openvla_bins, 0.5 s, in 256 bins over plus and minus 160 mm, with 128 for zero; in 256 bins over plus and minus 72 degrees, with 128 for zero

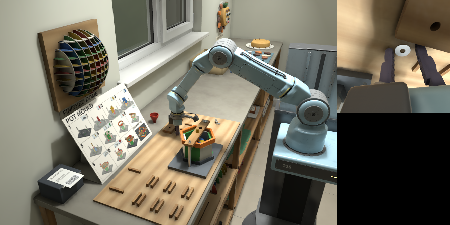R 44 100 1483, 2 89 45, -8 -45 89, 32. Base. Camera 784, -2 -89 -45

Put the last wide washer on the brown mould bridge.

128 128 128 128 128 128 1 128 128 128
